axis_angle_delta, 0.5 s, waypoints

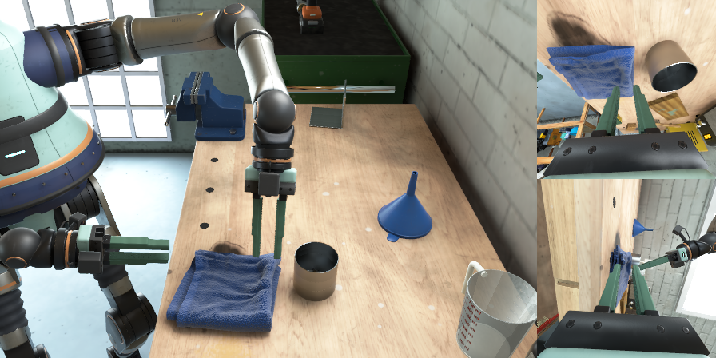R 446 139 49, 46 87 -19, 10 16 98, 21. L 582 267 84, 34 -32 -88, 69 73 0, 24. Camera 1048 -87 652, -64 49 -58, 60 80 0

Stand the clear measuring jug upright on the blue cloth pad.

right position: 0.0 0.0 0.0; rotation: -0.68 0.73 -0.06 0.4
left position: -0.4 -0.2 1.4; rotation: 0.10 0.19 0.98 1.5
